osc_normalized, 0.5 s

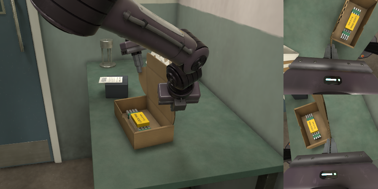R 516 -221 155, 29 55 -78, 91 -41 4, 2. L 549 89 171, 11 -32 -94, -98 -21 -4, 2. Base. Camera 112 -803 532, 40 81 -43, 90 -44 1

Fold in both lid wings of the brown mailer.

[-0.104, 0.059, -0.009, 0.033, -0.076, -0.557, 1.00, -0.109, -0.031, -0.009, -0.048, -0.063, 0.546, 1.00, 0.000, 0.000, 0.000]
